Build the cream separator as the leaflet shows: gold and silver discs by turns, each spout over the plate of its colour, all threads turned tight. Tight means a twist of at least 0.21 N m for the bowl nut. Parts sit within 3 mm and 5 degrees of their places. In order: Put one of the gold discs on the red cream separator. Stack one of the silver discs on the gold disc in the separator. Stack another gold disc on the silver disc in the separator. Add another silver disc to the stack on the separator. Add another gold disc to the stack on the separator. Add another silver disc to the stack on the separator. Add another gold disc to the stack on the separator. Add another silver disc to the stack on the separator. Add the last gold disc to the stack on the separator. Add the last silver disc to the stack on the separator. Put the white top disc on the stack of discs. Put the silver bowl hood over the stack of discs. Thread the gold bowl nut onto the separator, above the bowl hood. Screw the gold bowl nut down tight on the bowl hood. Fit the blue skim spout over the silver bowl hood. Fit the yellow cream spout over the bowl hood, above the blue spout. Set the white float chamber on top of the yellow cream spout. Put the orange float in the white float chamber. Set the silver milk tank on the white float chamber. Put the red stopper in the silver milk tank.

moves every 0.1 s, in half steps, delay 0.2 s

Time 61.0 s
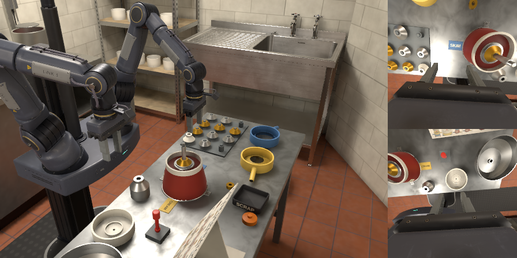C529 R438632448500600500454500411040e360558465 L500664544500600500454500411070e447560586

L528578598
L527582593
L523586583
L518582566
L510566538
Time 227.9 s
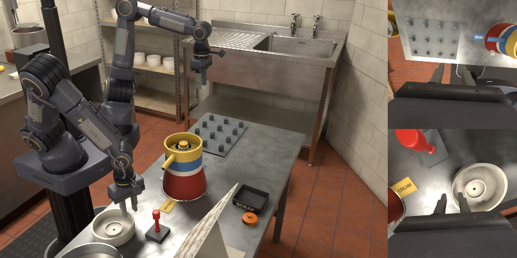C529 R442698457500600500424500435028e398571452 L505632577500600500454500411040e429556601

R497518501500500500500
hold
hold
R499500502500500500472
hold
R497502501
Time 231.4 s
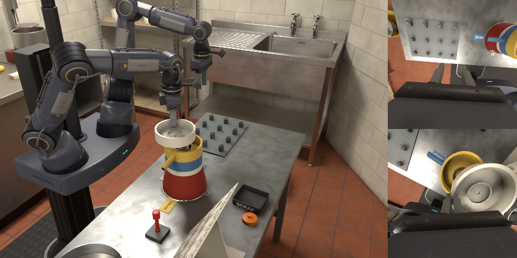C529 R481644517499600500518500402005e416571476 L505632577500600500454500411040e429556601

R499522502
hold
hold
hold
hold
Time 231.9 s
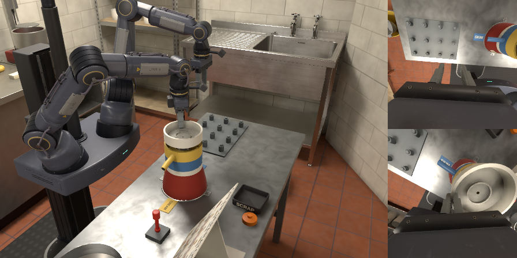C529 R484649521500600500518500402005e419573478 L505632577500600500454500411040e429556601

hold
R498500496
hold
hold
R496500499
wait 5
R496508499498500499500
R494516498
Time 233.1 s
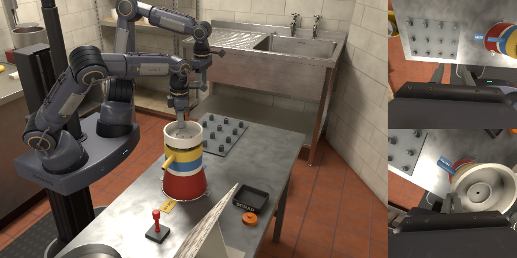C529 R484649521500600500518500402005e419573478 L505632577500600500454500411040e429556601

R496518499
R497516498
R496512499
R496508499
hold
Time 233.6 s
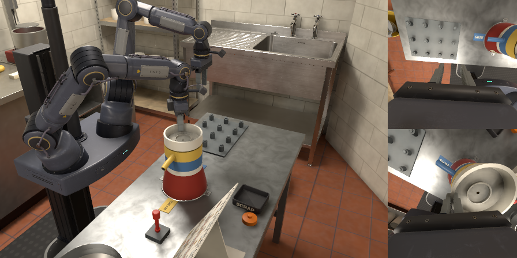C529 R484653521500600500518500402005e420574478 L505632577500600500454500411040e429556601

hold
R497502501
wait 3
R497502498501500498516
hold
hold
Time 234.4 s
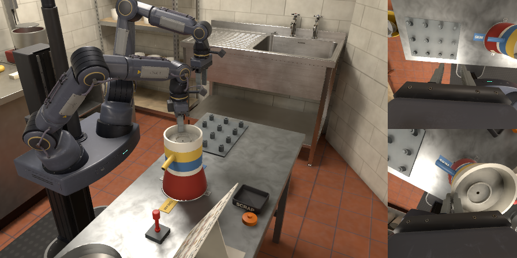C529 R484653521500600500518500402005e420574478 L505632577500600500454500411040e429556601

hold
hold
hold
R496488499
R496466499
R504446498
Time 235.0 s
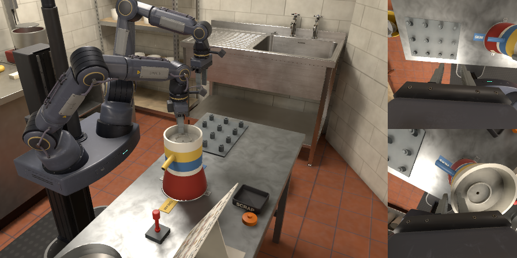C529 R484653521501600500518500402021e420574478 L505632577500600500454500411040e429556601

R517434492
R544440474499502497500
R577460446502504494500
R595492420502506489514
R592518403501508484500e547554474
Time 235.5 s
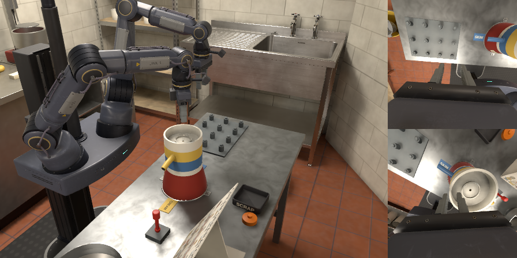C529 R489640519502600500517500401021e419573479 L505632577500600500454500411040e429556601

R581536395500512478500e534548458
R571550391502514475500e522544450
R561562392502514472500
R554574392500514471500
R548580400500514471500
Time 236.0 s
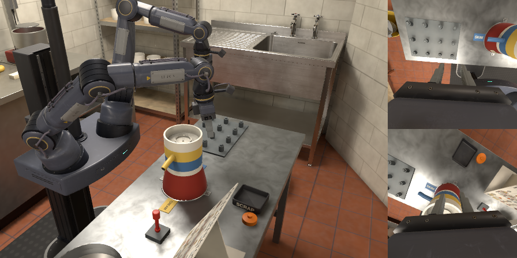C529 R514646491519598501507500400035e425583468 L505632577500600500454500411040e429556602

R546592403501514474500
R547600416500514476500
R548608426498512477500
R548614443498510482500
R550616459499506487500
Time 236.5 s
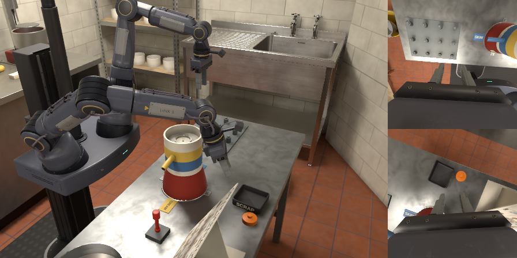C529 R528669466540592497494500400035e429593458 L505632577500600500454500411040e429556602

R543600479
R531576490
R516542498
R503518502
hold
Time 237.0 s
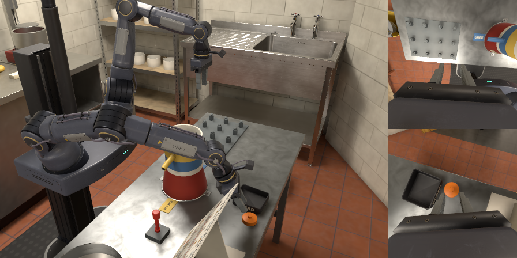C529 R540693457546589496491500400035e438612458 L505632577500600500454500411040e429556602

hold
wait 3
R495500504
hold
R496498502
hold
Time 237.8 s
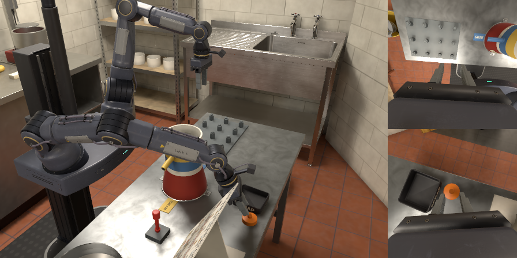C529 R541695458546588495491500400035e438612459 L505632577500600500454500411040e429556602

hold
R506514502
R517528504
R519538503
R516534501
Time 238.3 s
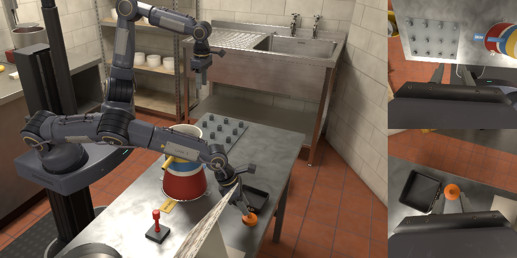C529 R543696458546588495491500400035e440616460 L505632577500600500454500411040e429556602

R506522502
R496508502501500498500
hold
R493498500501500498475
hold
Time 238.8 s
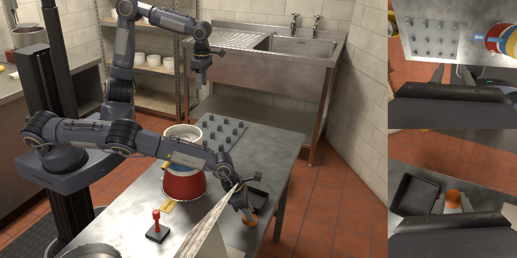C529 R546702458546588496491500400035e443623462 L505632577500600500454500411040e429556602

hold
hold
hold
R493500503
hold
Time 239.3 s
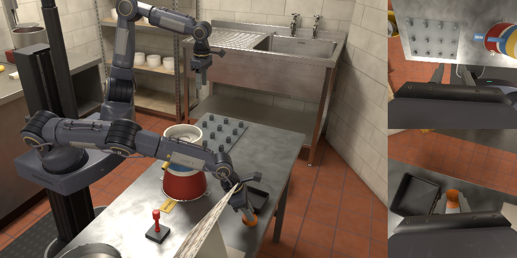C529 R546702458547588496491500400015e442622462 L505632577500600500454500411040e429556602

hold
R493500503500500500495
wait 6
R493478503
R493452503
R489412505e496478502
R483384510e490458500
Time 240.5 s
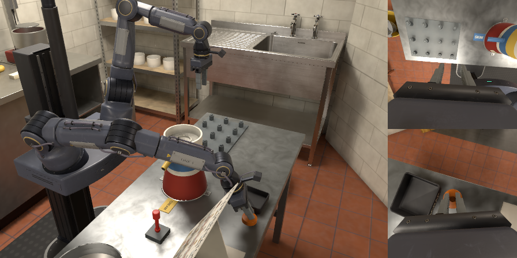C529 R546699458547588496491500400014e442620462 L505632577500600500454500411040e429556602

R473372518e483444503
R465372527e477436506
R451378537e469430506
R440388546e462430506
R429398556e456430509
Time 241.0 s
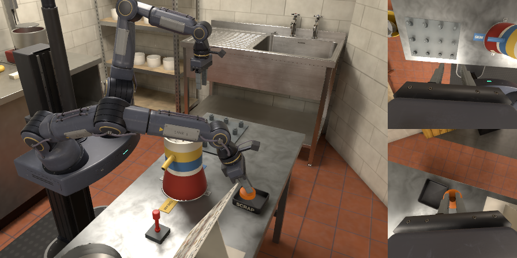C529 R541668462547588496491500400014e432597461 L505632577500600500454500411040e429556602

R421410563500500500500e451434512
R410420572e445434514
R405436573e444442515
R400448577e444448518
R396460582e444456518
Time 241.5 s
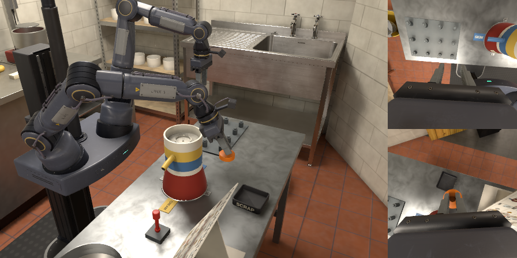C529 R523645477548588496491500400014e418578463 L505632577500600500454500411040e429556602

R391476586e448462520
R395492584e455470520
R412514569e474482516
R438534550e497494512
R465546527e517504507
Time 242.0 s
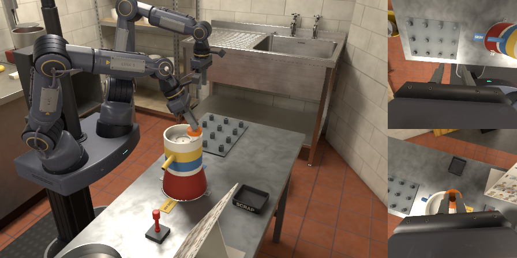C529 R496636498548588495491500400014e398563469 L505632577500600500454500411040e429556601

R486546510e529510503
R496530502e527512499
hold
hold
hold
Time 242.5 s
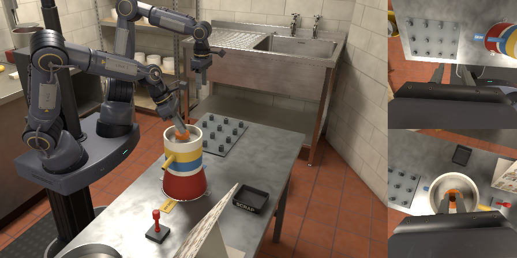C529 R488645505547588496491500400014e396561471 L505632577500600500454500411040e429556601

R498506499498500499500
R500512500
R500516500
R498518499
R497516501
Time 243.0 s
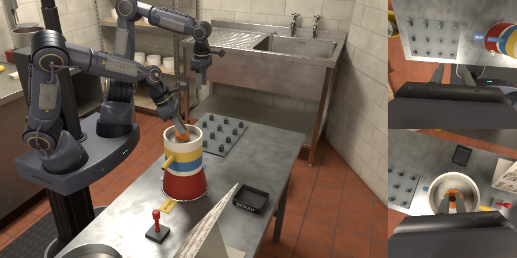C529 R488646505547588495491500400014e397562472 L505632577500600500454500411040e429556601

R497512501
hold
R496504499
hold
hold
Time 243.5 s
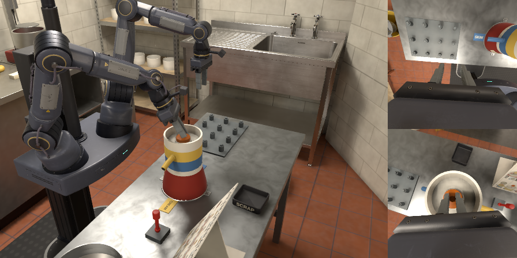C529 R489649505547588495491500400014e398562472 L505632577500600500454500411040e429556601

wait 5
R496502499500500500515
hold
hold
R497502501
hold
hold
R497492501
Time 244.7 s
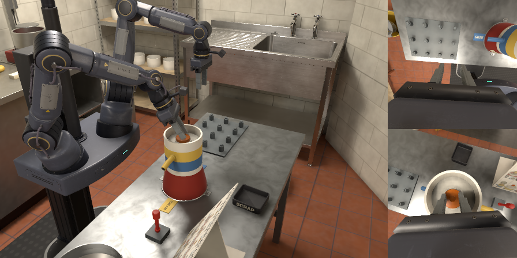C529 R489649505547588495491500400029e398562472 L505632577500600500454500411040e429556601

R497474501
R492458490
R485452473
R472464442500504500500
R457484410501508506500
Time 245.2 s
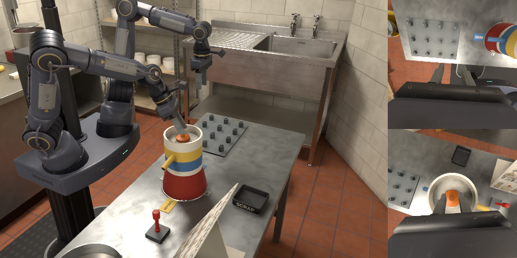C529 R487641502547588495491500400029e393561470 L505632577500600500454500411040e429556601

R447502389502512511500
R443516384503518514500
R440524382503524517500
R440530385504526519500
R442534386505528521500
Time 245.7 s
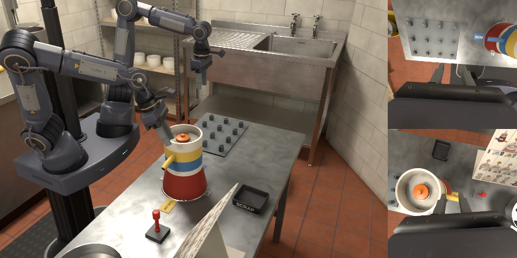C529 R474642474537592491477500403029e378559463 L505632577500600500454500411040e429556601

R442538386507532522500
R442542389509532523500
R441546388510532524500
R441548390511530519500
R445548395510528517500e532532452
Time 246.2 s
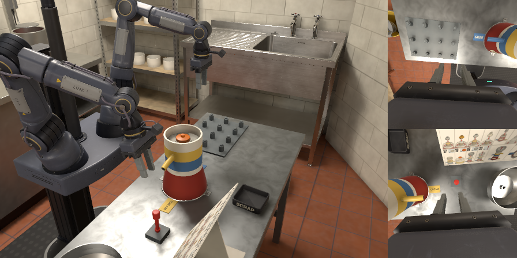C529 R461651447518598491454500411029e376561459 L505632577500600500454500411040e429556601

R446554398510524517500
R447560399510522514500
R451568404508516510500
R458576416504510505500
R472572442
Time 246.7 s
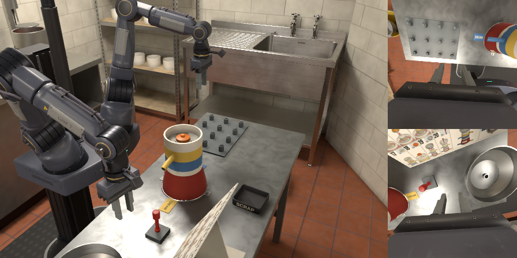C529 R447665419502600499434500425029e380567449 L505632577500600500454500411040e429556601

R485558473
R494536494
R499516502
hold
hold
